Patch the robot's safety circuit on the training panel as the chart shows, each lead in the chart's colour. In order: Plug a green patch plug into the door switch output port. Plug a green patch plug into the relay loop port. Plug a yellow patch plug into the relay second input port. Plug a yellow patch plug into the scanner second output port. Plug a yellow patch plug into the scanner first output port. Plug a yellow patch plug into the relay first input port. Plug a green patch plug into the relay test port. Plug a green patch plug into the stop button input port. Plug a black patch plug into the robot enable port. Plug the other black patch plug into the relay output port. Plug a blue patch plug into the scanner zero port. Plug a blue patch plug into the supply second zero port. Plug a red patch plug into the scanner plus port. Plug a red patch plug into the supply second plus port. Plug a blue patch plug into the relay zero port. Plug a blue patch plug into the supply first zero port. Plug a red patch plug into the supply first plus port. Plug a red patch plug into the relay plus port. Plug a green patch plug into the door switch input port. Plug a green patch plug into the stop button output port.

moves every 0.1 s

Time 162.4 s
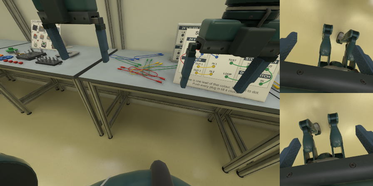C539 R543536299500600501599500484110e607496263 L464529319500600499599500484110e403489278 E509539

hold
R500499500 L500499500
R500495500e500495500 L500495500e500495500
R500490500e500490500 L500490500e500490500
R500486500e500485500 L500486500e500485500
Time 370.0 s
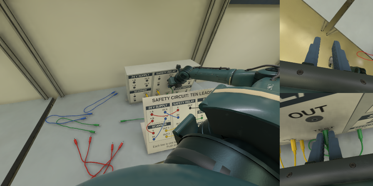C540 R559615406485582555597500526010e605547316 L374560217470589534575500567025e414532131 E459540

R499499505
R500499502503500500512
R500499501
hold
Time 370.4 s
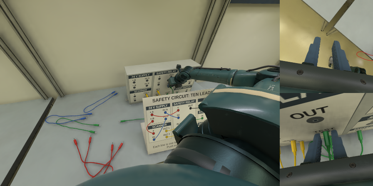C540 R559615405485581557597500526022e605547314 L374559217470589534575500567025e414532130 E459540

hold
hold
hold
hold
hold
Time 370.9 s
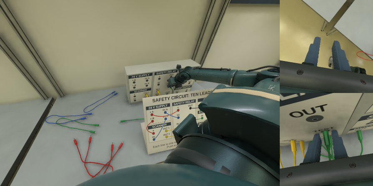C540 R559615405485580558597499526022e605547314 L374559217470589534575500567025e414532130 E459540

R501496497
R501491494
R500483490500499500500
R498478486501497500500e509507484
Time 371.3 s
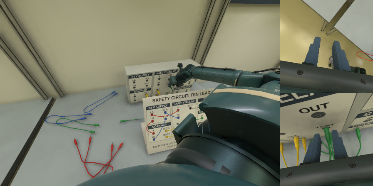C540 R559610402485580557596499527022e607547311 L374559217470589534575500567025e414532130 E459540

R489479482501490501500e509508483
R477485480502483501500
R465495478503476502500
R456504477503471503500
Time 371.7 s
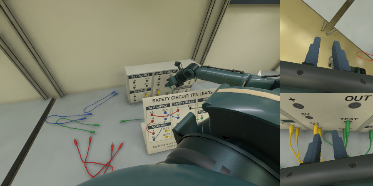C540 R548605393467578554585500552022e610550305 L374560217470589534575500567025e414532130 E459540

R451507477503468503500e497500506
R449508476503467503500e494501511
R450507476503467504500
R451507475502466505500
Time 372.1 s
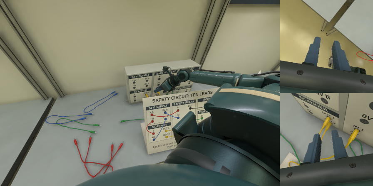C540 R526609383442573535551500586022e608549310 L374560217470589534575500567025e414532130 E459540

R452508474502466505500
R452508474502466505500
R453508474501466505500
R454507473500467504500e466490536
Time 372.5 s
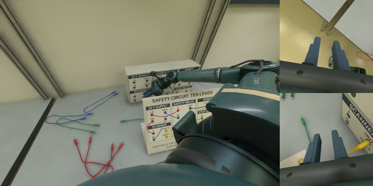C540 R505612372428569503503500600022e598545323 L374560217470589534575500567025e414532130 E459540

R454508473500468503500e461496535 Le500501499
R454510473500470501500e457503533
R453517472501473495500e451503532
R455522476504479489500
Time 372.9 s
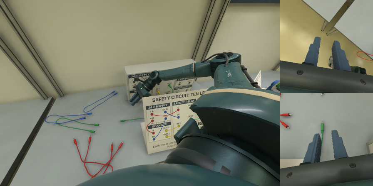C540 R486617361436572474462500593022e580544337 L374559217470589534575500567025e413532130 E459540

R464523478507485484500
R476525479509488482500
R490522484508489487500
R499519488505491492500
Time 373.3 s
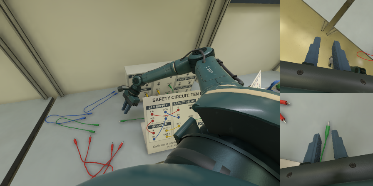C540 R477627353457586473446500584022e562542345 L374559217470589534575500567025e414532130 E459540

R503516494503494496500
R502513497e498509500 Le500499500
R501507499
hold
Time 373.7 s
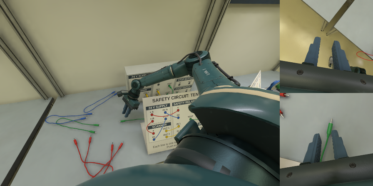C540 R477632352461588473443500582022e559545345 L374560217470589534575500567025e413532130 E459540

R500500501
hold
R499501500500500500508
R497506499
R495512498
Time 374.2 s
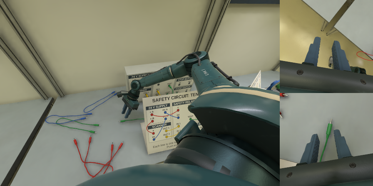C540 R477634352461588473443500582030e559545346 L374560217470589534575500567025e413532130 E459540

R493520497499501500500
R491526497
R492525497500501500500
R494518498
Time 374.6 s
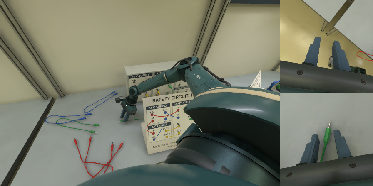C540 R473644350460588473444500583030e553551346 L374560217470589534575500567025e414532130 E459540

R497512499
R498508499
R499505499
hold
hold
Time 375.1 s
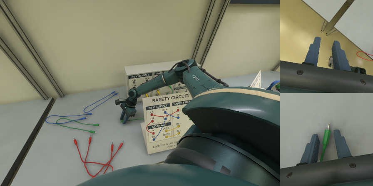C540 R472646350460588473444500583030e551554346 L374560217470589534575500567025e413532130 E459540

R500501500500500500470
hold
hold
hold
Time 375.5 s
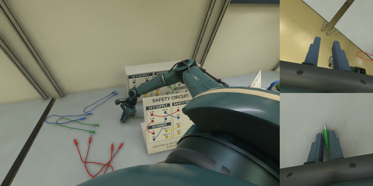C540 R472646350460588473444500583012e551554346 L374560217470589534575500567025e414532130 E459540

hold
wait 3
R501497500
R501491500e501492501
R502479502e506485501
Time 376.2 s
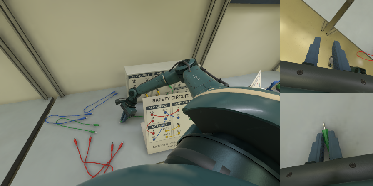C540 R473645350460588473444500583011e552552346 L374560217470589534575500567025e413532130 E459540

R505468503e513480500
R512458506499501500500 Le501497500
R520452510499503500500
R530455515499508500500
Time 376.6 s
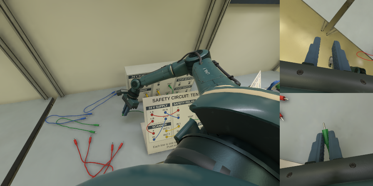C540 R478628353459587474446500584011e561543345 L374560217470589534575500567025e414532130 E459540

R538462519500513500500
R546473524500521500500
R552483527500527500500
R557489530500530500500
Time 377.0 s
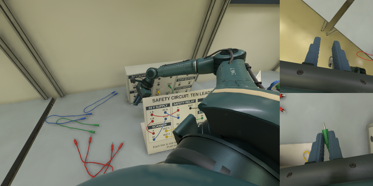C540 R497615362453587487473500596011e584541335 L374560217470589534575500567025e414532130 E459540

R559492531500532500500
R560493531500533500500
R559493531500533500500
R560493532500534500500
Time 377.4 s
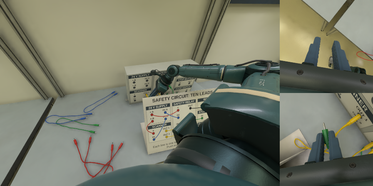C540 R523612376451587510521500598011e601545319 L374560217470589534575500567025e414532130 E459540

R561494531500533499500
R562494531500533499500
R563493531500534499500e512507479
R563493531501533500500
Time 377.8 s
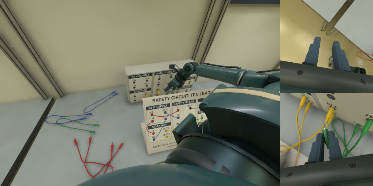C540 R550609389462587532566501575011e609548308 L374560217470589534575500567025e414532130 E459540

R562493530501533500500
R559496527500531499500
R552499524500528499500
R539507519501521499500
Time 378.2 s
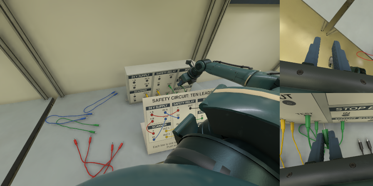C540 R575607400480587545592501539011e610548305 L374560217470589534575500567025e414532130 E459540

R525515514501514499500e497501505
R513521508500508500500
R504522504
R500518501
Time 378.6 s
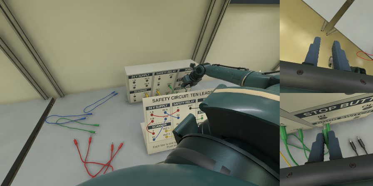C540 R582615404487587548597501525011e609548308 L374560217470589534575500567025e414532130 E459540

R499511500
R499505499
hold
hold
hold
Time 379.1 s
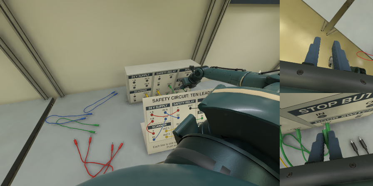C540 R582618404487587548597501526011e609548309 L374560217470589534575500567025e414532130 E459540

R499499503501501500500
R498499505502501500500
R498499506
R499500506501500500500
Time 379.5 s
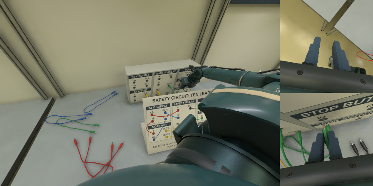C540 R582618406487586550597500525011e608547310 L374560217470589534575500567025e414532130 E459540

R499500506
R498500506
R498500505
R498499506
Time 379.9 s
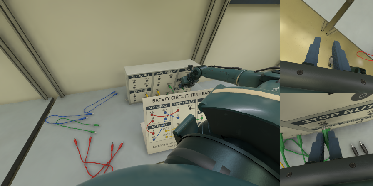C540 R581618408487586550597500525011e607547312 L374560217470589534575500567025e414532130 E459540

R498499507
R498499509
R498499508
R497499510
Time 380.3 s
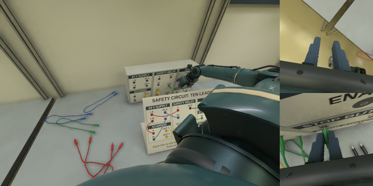C540 R581618410487586549597500525011e605547315 L374560217470589534575500567025e414532130 E459540

R497499511
R497499512
R497499511
hold
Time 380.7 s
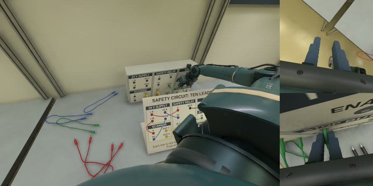C540 R581618411487587548597500525011e604546317 L374560217470589534575500567025e414532131 E459540

hold
R498499506
R499499501503500501511
R499499501
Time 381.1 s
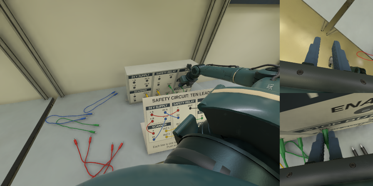C540 R581618411487586549597500525013e605546315 L374560217470589534575500567025e414532130 E459540

R500500500
hold
hold
hold
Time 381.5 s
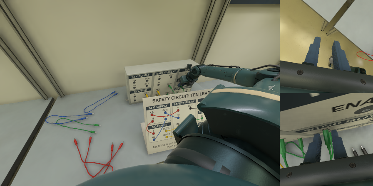C540 R581618411487586550597500525022e605546314 L374560217470589534575500567025e414532130 E459540

hold
R500495498
R501489495
R501480491
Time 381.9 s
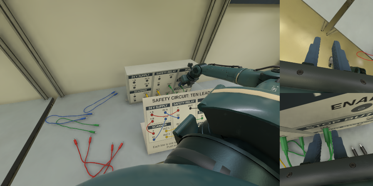C540 R581615409487586550597500525022e606547313 L374560217470589534575500567025e414532130 E459540

R497472487500499500503e510507483
R488465483500497500500
R478461479500494500500
R466460476500491500500
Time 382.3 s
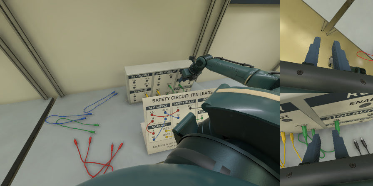C540 R574599401484585549595500531025e610549305 L374560217470589534575500567025e414532130 E459540

R457460475500488500500
R452461474500487500500
R450463475500487500500e497500506
R451471478500487500500e493500513
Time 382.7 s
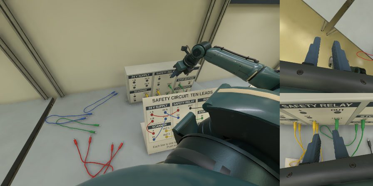C540 R554583390475585546588500548025e611548305 L374560217470589534575500567025e414532130 E459540

R454480484500487500500
R462493491500488500500
R472502496500490501500
R485504498499494501500
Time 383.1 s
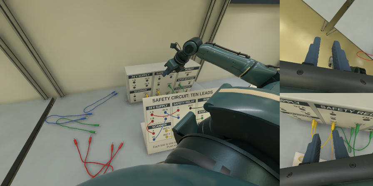C540 R540580387468585542579500561025e608547310 L374560217470589534575500567025e414532130 E459540

R495502500
R499501500500500500500
R500500500
hold
hold
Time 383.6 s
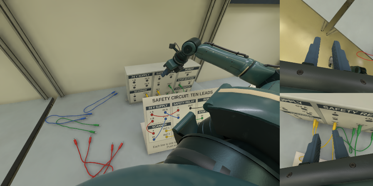C540 R539580387468585542579500561025e608547311 L374560217470589534575500567025e414532130 E459540

hold
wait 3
B499498496
B498491486
R501500501 B497483473
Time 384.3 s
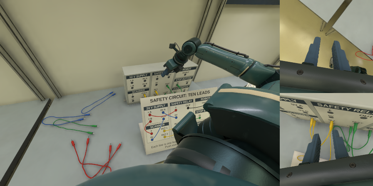C540 R539580387468585542579499561025e607547312 L374560217470589534575500567025e415532129 E459540

B496476460
B495472453
B494471451
B495473455
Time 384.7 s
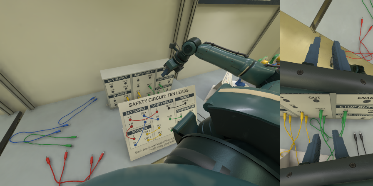C540 R539580387468585542579500561025e605547312 L374560217470589534575500567025e414532127 E459540

B496479464
B497486477
B499494489
B500495490
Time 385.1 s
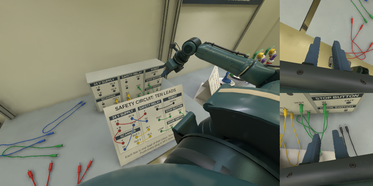C540 R539580387468585542579500561025e607547311 L374559217470589534574500567025e414532130 E459540

B501488479
B501479465
B501473455
B501470451
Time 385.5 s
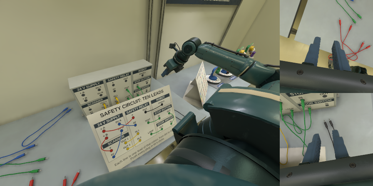C540 R539580387468585542579500561025e604547311 L374559217470589534575500567025e414532127 E459540

B501471452
B500475459
B500482470
B500490484
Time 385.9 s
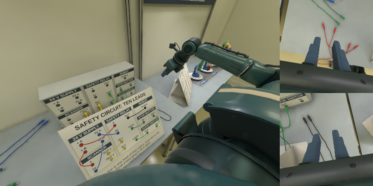C540 R539580387468585541579500561025e606547311 L374559217469589534575500567025e413532129 E459540

hold
hold
hold
hold
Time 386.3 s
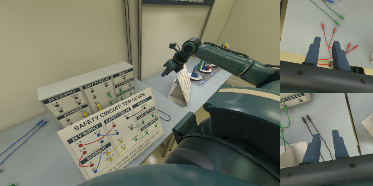C540 R539580387468585542579500561025e608547311 L374560217470589534575500567025e414532130 E459540

hold
hold
hold
R496505501500498500500
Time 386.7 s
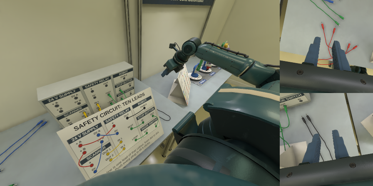C540 R539580387468585542579500562025e608547311 L374560217470589534575500567025e414532130 E459540

R492513503500496500500
R484524505500492501500
R476534507501488501500
R469543509501485501500
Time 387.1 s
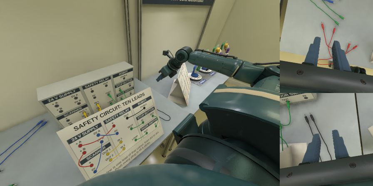C540 R531592390462585537569500572025e605545315 L374560217470589534575500567025e414532130 E459540

R464549510501485502500
R460551510502486503500
R459550509502488503500
R461549506502491502500
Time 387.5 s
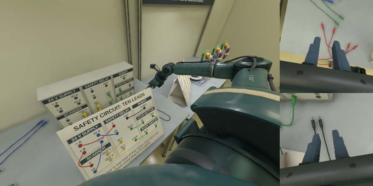C540 R514613394452582531554500584025e594544327 L374560217470589534575500567025e414532130 E459540

R465547504501494502500
R473541502501496502500e470505522
R481534500
R490522500
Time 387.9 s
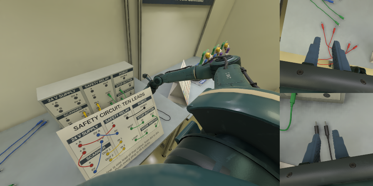C540 R503630395449581529550500587025e581546337 L374559217470589534575500567025e414532130 E459540

R497515499
R500507500
R500502500
hold
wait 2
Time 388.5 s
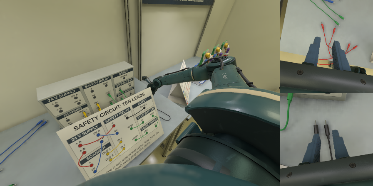C540 R503632395449581529550500587025e579547338 L374559217470589534575500567025e414532130 E459540

hold
R499500500
hold
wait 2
R497505501
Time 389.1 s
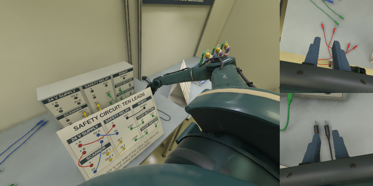C540 R503632395449581529550500587025e579547338 L374559217470589534575500567025e414532130 E459540

R494512503
R491520505500501500500
R489525506499502499500
R491523505
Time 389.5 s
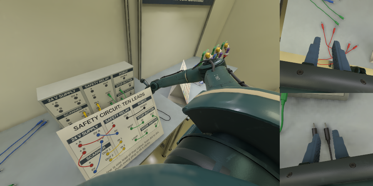C540 R499640397450582529551500586025e572551341 L374559217470589534575500567025e414532130 E459540

R494518503
R497513502
R498508501
R500504501
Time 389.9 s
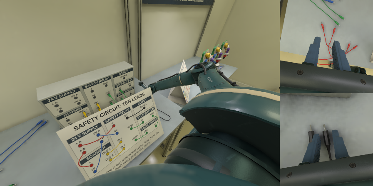C540 R497645398451582529551500586025e568554342 L374559217470589534575500567025e414532130 E459540

hold
R500503500500500500500
R500503500500500500476
hold
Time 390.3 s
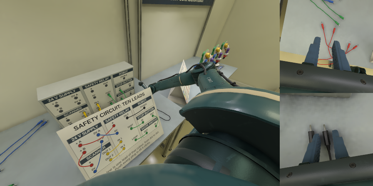C540 R497646398450582530551500586024e568555342 L374559217470589534575500567025e414532130 E459540

hold
hold
hold
hold
